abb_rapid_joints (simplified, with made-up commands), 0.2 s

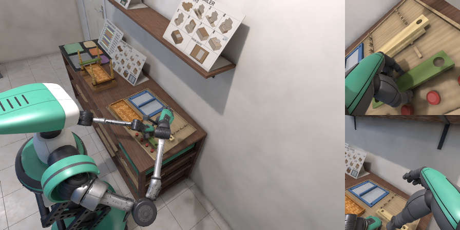R joints 64 51 -45 110 -100 47 -150, 530 -55 393, 11 64 -77, 84 36 41, 96, tips 15 -12 123, 21 106 124, 4 106 125, -13 107 122, -28 104 102. L joints 37 18 -49 86 8 -72 54, 556 73 26, -1 -2 -100, -99 -12 1, 24, tips 15 -20 124, 15 -74 126, 6 -43 74, -10 -40 66, -21 -39 60. Torso joints 299. Base. Camera 79 -644 1191, 47 51 -72, 81 -58 12
T_ROB_R: MoveAbsJ [63.6,50.9,-44.6,110.5,-99.8,46.7,-149.7], v10, fine, tool0;
T_ROB_R: g_MoveTo 96.0;
T_ROB_R: Set_thumb [15.0,-12.1,123.0];
T_ROB_R: Set_index [21.1,105.7,124.2];
T_ROB_R: Set_middle [4.0,106.4,125.3];
T_ROB_R: Set_ring [-12.5,106.7,121.6];
T_ROB_R: Set_little [-28.1,104.4,102.2];
T_ROB_L: MoveAbsJ [37.1,18.5,-48.5,85.8,7.9,-72.3,53.5], v10, fine, tool0;
T_ROB_L: g_MoveTo 24.1;
T_ROB_L: Set_thumb [15.3,-19.6,124.3];
T_ROB_L: Set_index [15.2,-73.9,125.7];
T_ROB_L: Set_middle [6.4,-43.3,73.7];
T_ROB_L: Set_ring [-10.0,-40.4,65.7];
T_ROB_L: Set_little [-21.5,-39.2,59.5];
Set_torso [298.9];
Set_base [0.0,0.0,0.0];

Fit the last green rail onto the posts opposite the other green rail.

T_ROB_R: Set_thumb [14.9,-12.0,123.1];
T_ROB_R: Set_index [21.1,105.6,124.3];
T_ROB_R: Set_middle [3.9,106.3,125.3];
T_ROB_R: Set_ring [-12.6,106.7,121.6];
T_ROB_R: Set_little [-28.2,104.3,102.2];
T_ROB_L: g_MoveTo 16.6;
T_ROB_L: Set_thumb [15.3,-24.5,124.3];
T_ROB_L: Set_index [15.2,-68.0,125.7];
T_ROB_L: Set_middle [6.4,-43.4,73.9];
T_ROB_L: Set_ring [-10.0,-40.4,65.8];
T_ROB_L: Set_little [-21.4,-39.3,58.9];
